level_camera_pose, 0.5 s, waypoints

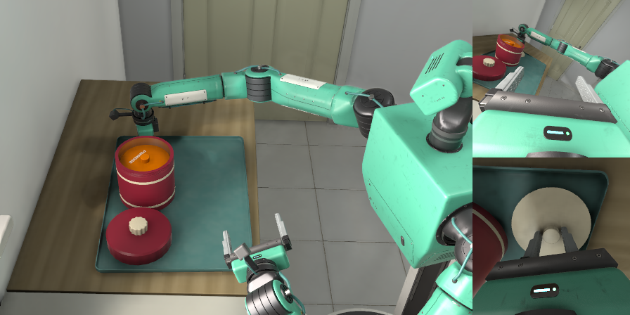R -252 1255 1475, 0 100 1, -25 -1 97, 42. L 73 953 862, -13 8 99, 93 -34 15, 110. Base. Camera 2169, 2 66 75, 100 -4 0
R437814619500600501475499597042 L518738465487508599593466515110 B500500500

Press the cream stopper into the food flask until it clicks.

R437814619500600501475499597023 L518738465488508599593466515110
